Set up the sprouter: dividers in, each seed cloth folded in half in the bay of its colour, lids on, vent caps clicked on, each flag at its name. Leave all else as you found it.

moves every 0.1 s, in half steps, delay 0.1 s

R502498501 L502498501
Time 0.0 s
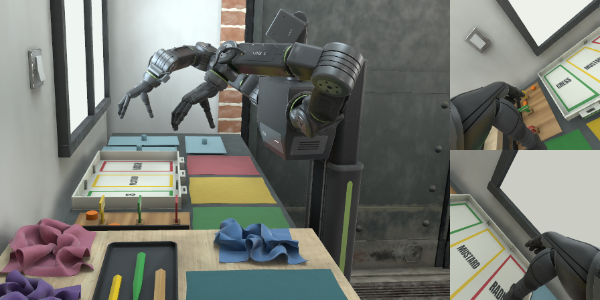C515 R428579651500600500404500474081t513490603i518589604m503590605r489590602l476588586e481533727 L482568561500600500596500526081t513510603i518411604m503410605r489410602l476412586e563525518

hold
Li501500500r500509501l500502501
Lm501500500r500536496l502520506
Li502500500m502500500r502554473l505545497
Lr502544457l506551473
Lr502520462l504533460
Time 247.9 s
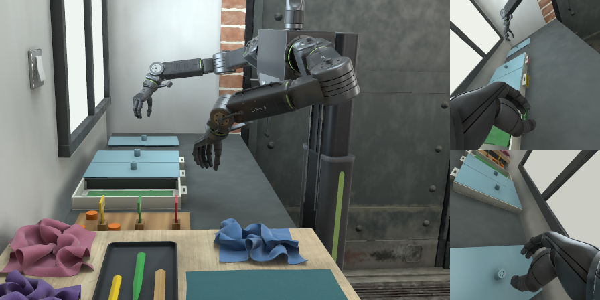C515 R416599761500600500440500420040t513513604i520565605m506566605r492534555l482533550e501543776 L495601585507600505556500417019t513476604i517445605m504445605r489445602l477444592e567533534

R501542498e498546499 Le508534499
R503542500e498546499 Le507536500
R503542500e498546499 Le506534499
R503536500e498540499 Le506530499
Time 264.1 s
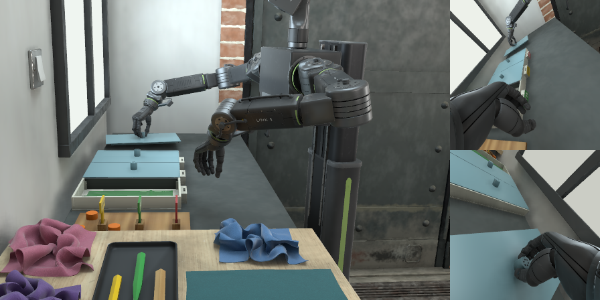C515 R419614737500600497431497427014t513526604i520552605m505553605r491536547l482535543e505555761 L496601568507600505556500417019t513476604i517445605m504445605r489445602l477444592e571543517

R510472441499506502500t502516495m500493497
R511474432499506502500t502515495i499491497
R510474426499506502500t501513496i499492497m500494498
R511476425498506499500t501512496i499493497m500495498
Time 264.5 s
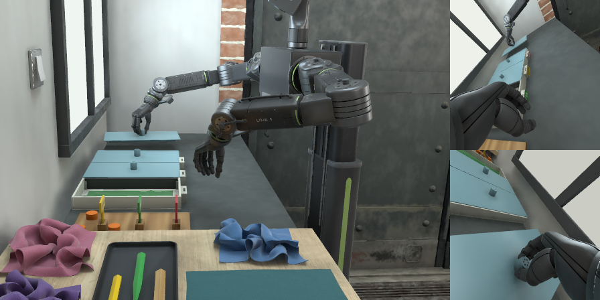C515 R420610728499600496429497430014t513526604i520552606m505553605r491536547l482535543e507553762 L496601568507600505556500417019t513476604i517445605m504445605r489445602l477444592e571543517

R510476424498506499500t501511497i498494498m500496498
R511478422500506500500t501510497
R511478419499506502500t502511497m500495498
R512482418499506502500t502513496i499492497
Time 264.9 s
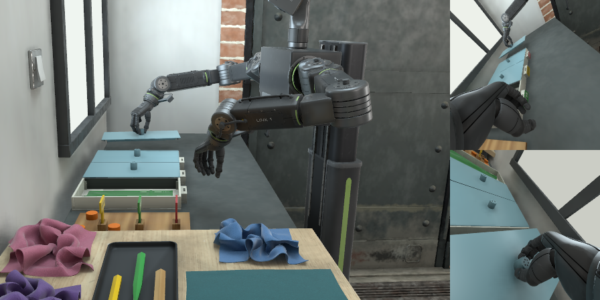C515 R421606715499600496426497433015t512526604i520553605m505553605r491536547l482535543e506553762 L496601568507600505556500417019t513476604i517445605m504445605r489445602l477444592e571543517

R511484415m500494498
R512488413
R512492410500502500500t501514495
R513494409i498492497
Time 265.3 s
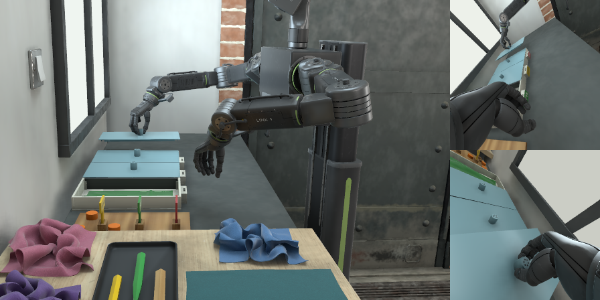C515 R423604701499600496424496435014t513526604i520552605m505553605r491536547l482535543e503556759 L496601568507600505556500417019t513476604i517445605m504445605r489445602l477444592e571543517

R511496408500502500500e464532465
R511496408t502515495i498491497m500493497e463532462
R511498408t502517495e461530458
R513498409499502502500t502517494i499490497
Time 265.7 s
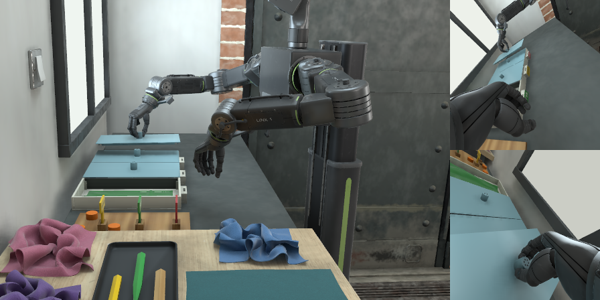C515 R424603686499600496424497436014t512526604i520552605m506553605r491536547l482535543e497562754 L496601568507600505556500417019t513476604i517445605m504445605r489445602l477444592e571543517

R513498409
R512496410
R513496409t502516495i498491497
R511496408500502500500t502514495
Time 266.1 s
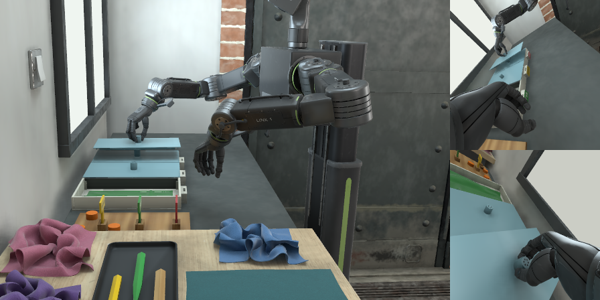C515 R426604670498600496423496436014t513526604i520552605m506553605r491536547l482535543e491567746 L496601568507600505556500417019t513476604i517445605m504445605r489445602l477444592e571543517

R511498408i498492497m499494497
R513498409t502513496
R512498410
R513498409t502516495i498491497m500493498
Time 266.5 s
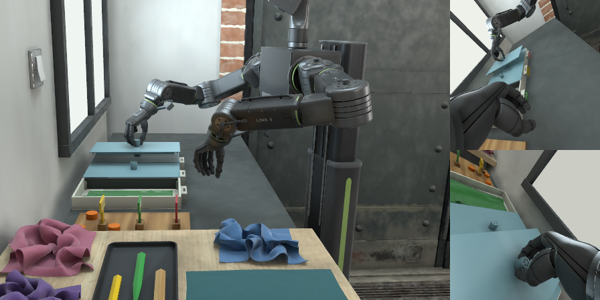C515 R428603655499600496422496437014t513526604i520552605m505553605r491536547l482535543e484572735 L496601568507600505556500417019t513476604i517445605m504445605r489445602l477444592e571543517

R513496409t502518494i498490497m500493497
R512496410499502502500
R512498410t502517494
R510498409t502516494m500493497e470496428
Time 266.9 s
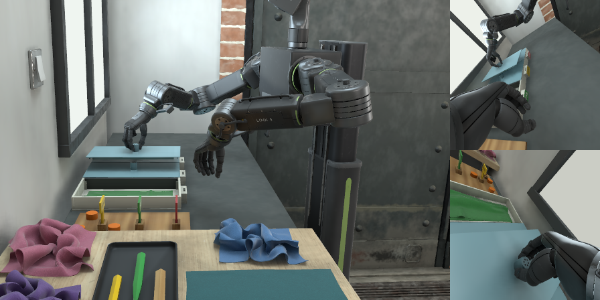C515 R430604639499600496422497437014t513526604i519552605m505553605r491536547l482535543e479576723 L496601568507600505556500417019t513476604i517445605m504445605r489445602l477444592e571543517

R513498409500502500500t502515495i499491497e467484425
R512496410m500494498e471484423
R512496410e475484424
R512496410t501514496e478480423
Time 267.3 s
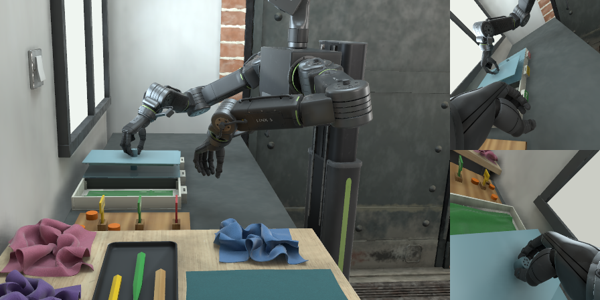C515 R431604623499600496421497438014t513526604i520552605m505553605r491536547l482535543e474575710 L496601568507600505556500417019t513476604i517445605m504445605r489445602l477444592e571543517

R514498412e481480423
R512498413499502502500t501513496i498492497m500494498
R512500418t501512496m500495498
R510500424i499493497
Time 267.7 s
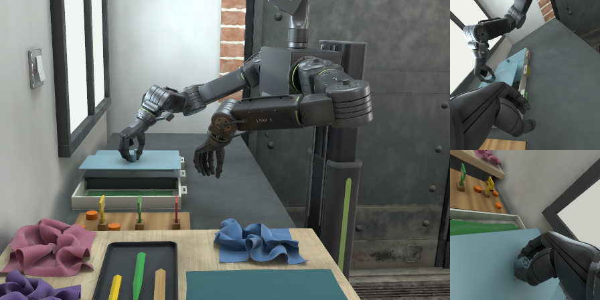C515 R433604608499600496421497439014t513526604i520552605m505553605r491536547l482535543e471572697 L496601568507600505556500417019t513476604i517445605m504445605r489445602l477444592e571543517

R511504429t502511497i499493498m500496498e497480432
R509506435t502513496m500495498e497474439
R507506441t502515495i498491497m500494497
R507508449
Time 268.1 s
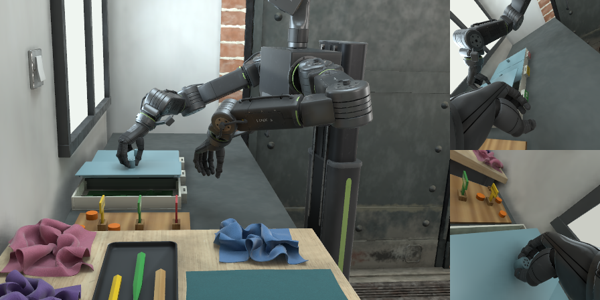C515 R434605595498600496421497439015t513526604i520552605m505553605r491536547l482535543e471570685 L496601568507600505556500417019t513476604i517445605m504445605r489445602l477444592e571543517

R506512457
R505518469
R504522481t502516495
R504522491
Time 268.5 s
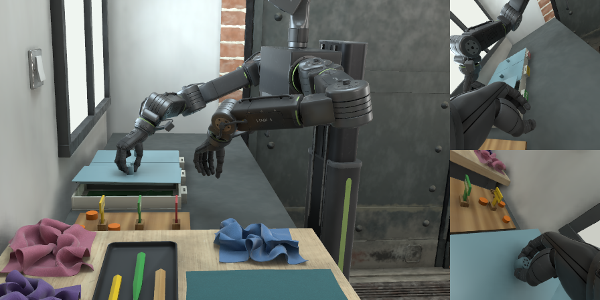C515 R435607587498600496421496439014t513526604i519552605m506553605r491536547l482535543e472569677 L496601568507600505556500417019t513476604i517445605m504445605r489445602l477444592e571543517

R503518495
R502514497
R501510498
R502504501
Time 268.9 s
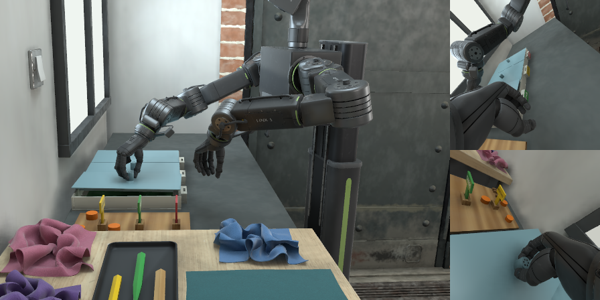C515 R435611585498600496421496439014t513526604i519552605m506553605r491536547l482535543e473570675 L496601568507600505556500417019t513476604i517445605m504445605r489445602l477444592e571543517

hold
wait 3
R502498504
R501498506
hold
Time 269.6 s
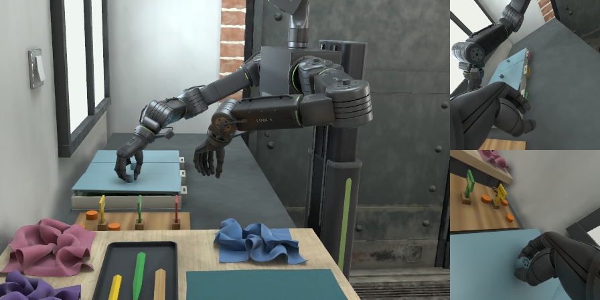C515 R435612585498600496421496439014t513526604i519552605m506553605r491536547l482535543e474571675 L496601568507600505556500417019t513476604i517445605m504445605r489445602l477444592e571543517

hold
hold
R502498501501498498500
R500498500
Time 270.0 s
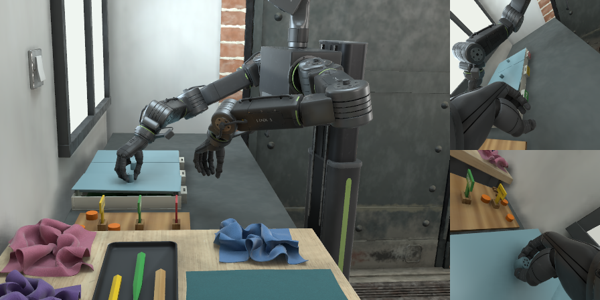C515 R435612585498600496421496439014t513526604i519552605m506553605r491536547l482535543e474571675 L496601568507600505556500417019t513476604i517445605m504445605r489445602l477444592e571543517

R501498498503496500500
R501498498503496500500
R501500498503496500500
R501500498503496500500
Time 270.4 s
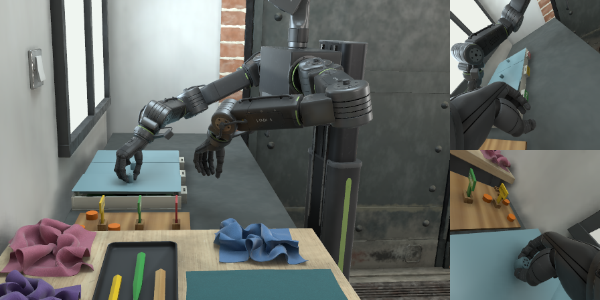C515 R435612585499600498422498437014t513526604i519552605m506553605r491536547l482535543e474570674 L496601568507600505556500417019t513476604i517445605m504445605r489445602l477444592e571543517

R500498500
Rt501516495m500494498
hold
hold
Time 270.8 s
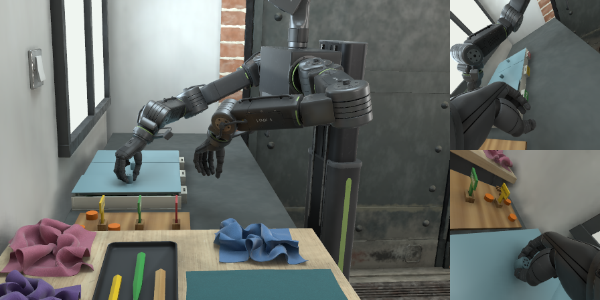C515 R435612584499600499423499436014t513526604i519552605m506553605r491536547l482535543e474570673 L496601568507600505556500417019t513476604i517445605m504445605r489445602l477444592e571543517

R502500504
Rt501514495
R503504502i499492497m499495498
R502504501
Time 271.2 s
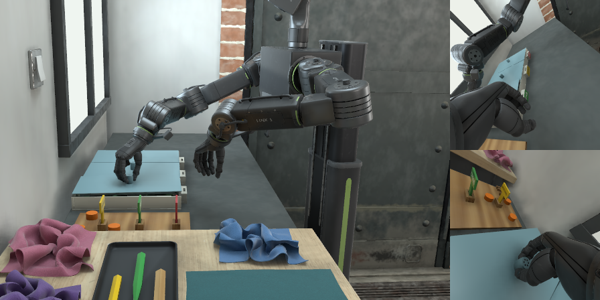C515 R435613584499600499423499436014t512526604i519552605m506553605r491536547l482535543e474570673 L496601568507600505556500417019t513476604i517445605m504445605r489445602l477444592e571543517

R502504501
R500504503t502516495i499491497m500493498
R500506503t503518494i498490497m500492497
R500508503t503519493
R502510504i498490496
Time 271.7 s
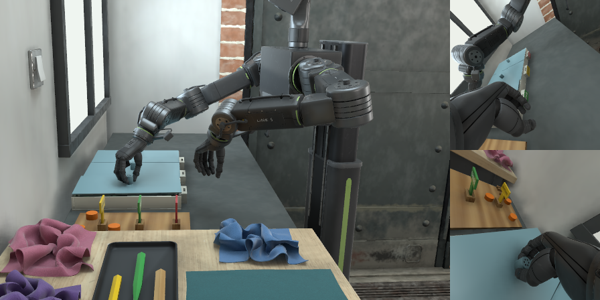C515 R435613584499600499423498436014t512526604i520552605m505553605r491536547l482535543e474570673 L496601568507600505556500417019t513476604i517445605m504445605r489445602l477444592e571543517

R502510504t502518493m500493497
hold
R500510503
Rt503522492i498488496m500490497
Rt504525490i498486495m500489496
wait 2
R502504504t503523491i498488495m500490496
R502500504t503522492i498488496m500491497
R500498503501502498500t503521492
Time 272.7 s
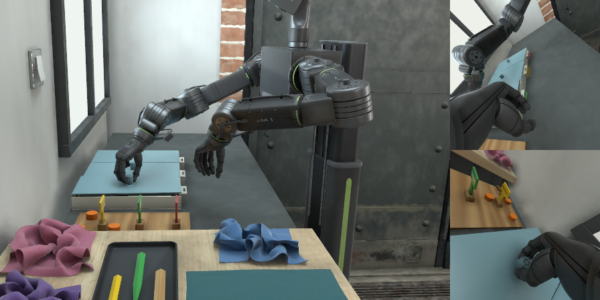C515 R435613584499600498423498436014t512526604i520552605m506553605r491536547l482535543e474571673 L496601568507600505556500417019t513476604i517445605m504445605r489445602l477444592e571543517

R500496503t503520493i498489497
R502496504500504500500t502519493m499492497
R502496504500504500500t502517494i498490496m499493497
Rt502515495i499491497m499494498
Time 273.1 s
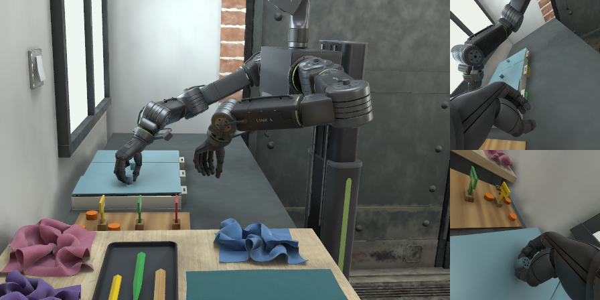C515 R435613584499600499422499437014t512526604i519552605m506553605r491536547l482535543e474570673 L496601568507600505556500417019t513476604i517445605m504445605r489445602l477444592e571543517

R500498503500502500500t502513496i499492497m500495498
hold
Rt502512496
Rt502513496
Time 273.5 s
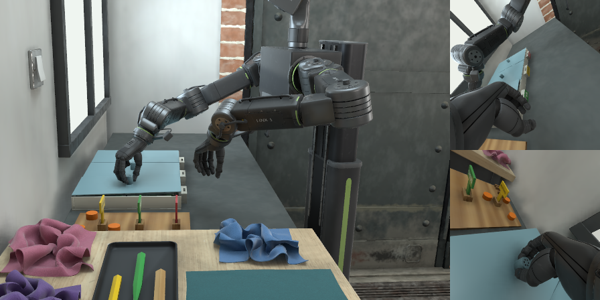C515 R435613584499600499421499438014t512526604i520552605m505553605r491536547l482535543e474570673 L496601568507600505556500417019t513476604i517445605m504445605r489445602l477444592e571543517

Rt502514496
Rt502516495i498491497m500494498
R502496501500502500500
R502498501
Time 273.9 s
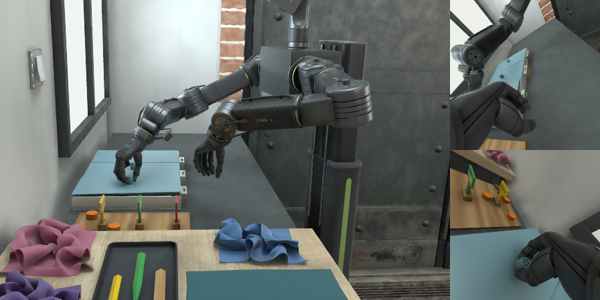C515 R435613584499600499421499438014t512526604i520552605m505553605r491536547l482535543e474570673 L496601568507600505556500417019t513476604i517445605m504445605r489445602l477444592e571543517

R502498501499502502500i499491497m500494497
R503500502t502515495
R503502502
R503504502
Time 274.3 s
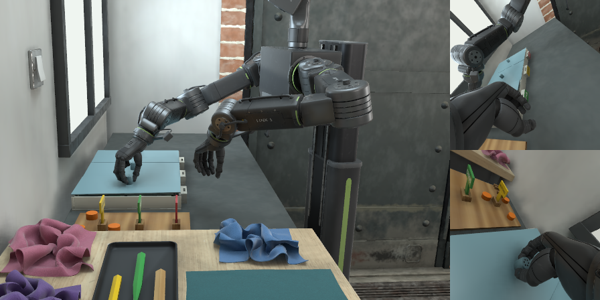C515 R435613584499600499421498439014t512526604i520552605m506553605r491536547l482535543e474571673 L496601568507600505556500417019t513476604i517445605m504445605r489445602l477444592e571543517

R503504502500500503500
R503504502
R503504502
R502502504499500502500
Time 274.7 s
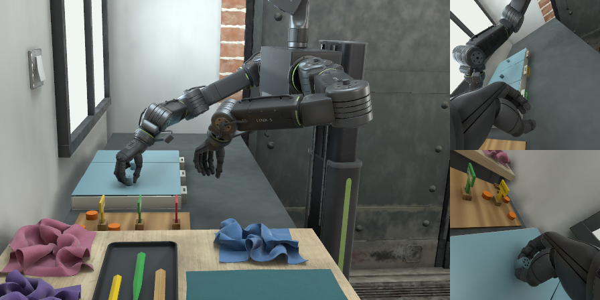C515 R435614584498600499421498439014t512526604i520552605m506553605r491536547l482535543e475571673 L496601568507600505556500417019t513476604i517445605m504445605r489445602l477444592e571543517

R500502503
hold
hold
Rt503516495
hold
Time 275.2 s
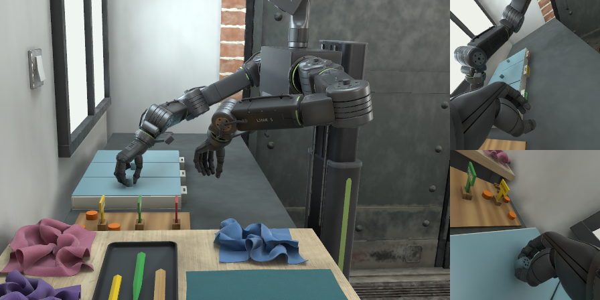C515 R435615584497600499421497439016t512525604i520552605m506553605r491536547l482535543e475572673 L496601568507600505556500417019t513476604i517445605m504445605r489445602l477444592e571543517

hold
Rt501508498i499495499m500497499
R502496501t499500500i500499500m500499500
Rt500499500i500501500m500501500
R503494502t500499500i500502500m500502500
R502492504t500498500i500503500m500502500
R502492504t500498500i500503500m500503500
Rt500492500i500509500m500508500r500499503l500500502
R502496501t500491500i500510500m500510500l500499503
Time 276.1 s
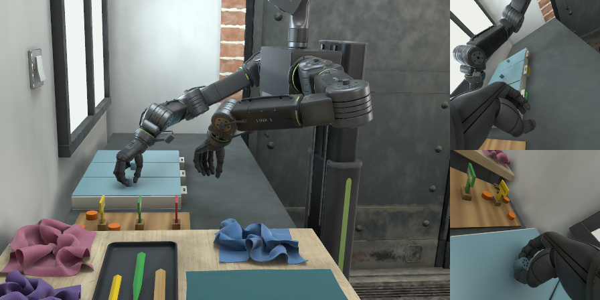C515 R435614584497600499421497439021t512523604i520555605m506556605r491536547l482535543e474571673 L496601568507600505556500417019t513476604i517445605m504445605r489445602l477444592e571543517

Rr500498506l500498505
Rr500500503
Rr500501503l500500502
Rt501499500r500500502l501500501
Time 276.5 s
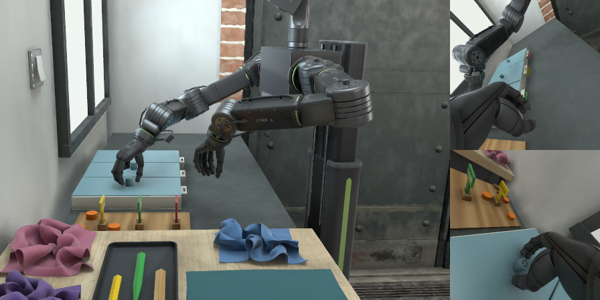C515 R435614584497600499421497439039t512514604i520565605m506565605r491534552l481533547e474571673 L496601568507600505556500417019t513476604i517445605m504445605r489445602l477444592e571543517

R502494504r500500502l501500501
R502488504l501500501
R500478503r500500501l500500501
R500466503r500499501l500500501e490480497
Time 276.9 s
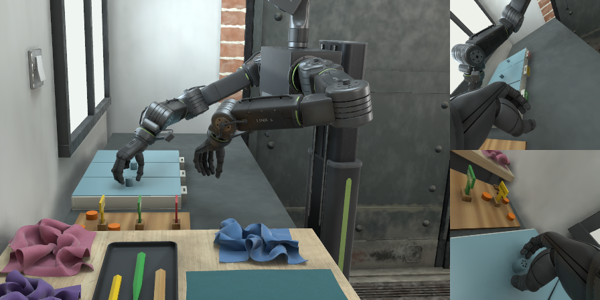C515 R435613584497600499421497439040t513514604i520565605m506566605r491535554l482533549e474571673 L496601568507600505556500417019t513476604i517445605m504445605r489445602l477444592e571543517

R500458503
R500454503
R503458502
R502466501
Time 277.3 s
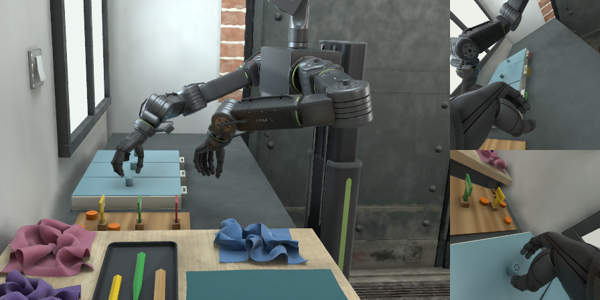C515 R435606584497600499421497439040t513514604i520565605m506566605r491534555l482533550e473568673 L496601568507600505556500417019t513476604i517445605m504445605r489445602l477444592e571543517

R502478501
R502488501
hold
hold
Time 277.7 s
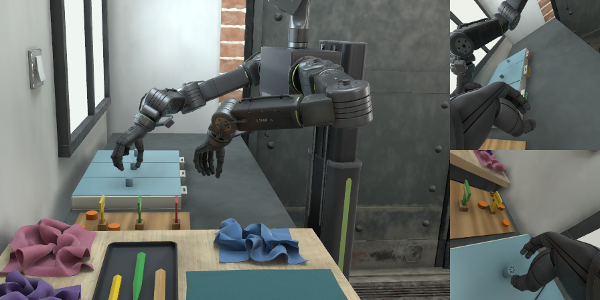C515 R435603584497600499421497439040t513514604i520565605m506566605r491534555l482533550e472566673 L496601568507600505556500417019t513476604i517445605m504445605r489445602l477444592e571543517

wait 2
Lt500503501i501495501m500498500
Lt500514502i501484503m500489502r501509494l501504499
Lt500525501i502473501m501477502r502521477l505517489
Lt500529498i502473498m502471500r502520464l507525473
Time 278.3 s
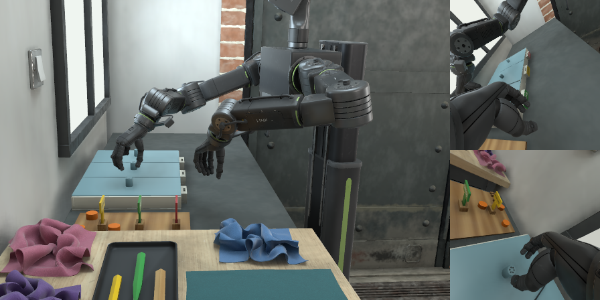C515 R435603584497600499421497439040t513514604i520565605m506566605r491534555l482533550e472566673 L496601568507600505556500417035t512484606i518434608m504439607r490451599l477446591e571543517

Lt500522497i501482496m502476498r501510465l504517465
Lr501501477l501506473
Lr500500492l499499487
Lr500500498l500500496
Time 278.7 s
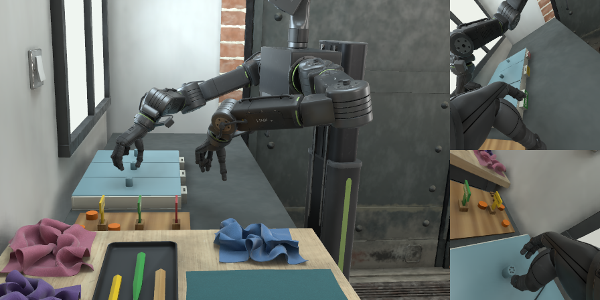C515 R435603584497600499421497439040t513514604i520565605m506566605r491534555l482533550e472566673 L496601568507600505556500417081t512510603i519414605m506411606r492466559l482468555e571543517

R502498504 Lt500493501i501501500m500502500r500500497l500500496
R502494511e494492508 L497496500t500487501i501506500m500508500
R505490521e489488519 L493494500499498502500t500485501i500509500m500512500
R505484535500502500500e483478534 L486490500499494502500t500488500i500507499m500511500
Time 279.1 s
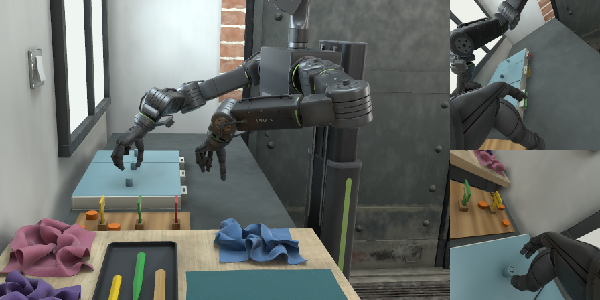C515 R435602585497600499421497439040t513514604i520565605m506566605r491534555l482533550e472566674 L496601567507600505556500417071t513501605i520420607m506415606r492467556l482468550e571543517

R506480551e478470548 L478486497498492503500t500495500i500508499m500511500
R509474567501504498500e475464566 L469482495498488503500t500497500i500499500m500503500
R510468583e474454582 L461480492497486505500t500491500i500502500m500503500
R511464596502504497500e476444593 L457476492497484505500t500497500i500502500m500502500
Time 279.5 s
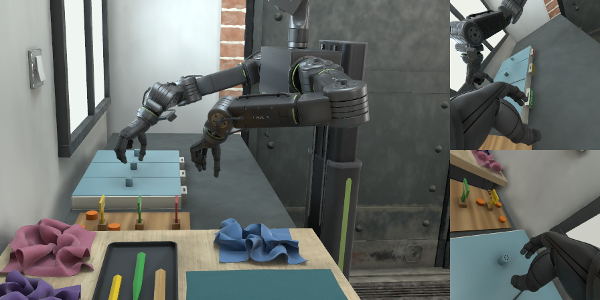C515 R436599593497600499420497440040t513513604i520565605m506566605r491534555l482533550e468561681 L492599566505600504560500420055t513493605i520425606m505426606r492467555l482468550e569543517

R512460604501504496500e480432598 L454474489495484507500m500505500
R514460608502504494500e487426601 L451474490494484505500i500504500
R513460610501506496500e497438601 L451474490494482505500t500497500i500501500m500501500
R512462611502506497500e506450602 L448478487495482504500t501491499i500503500m500503499r500499499l500499499
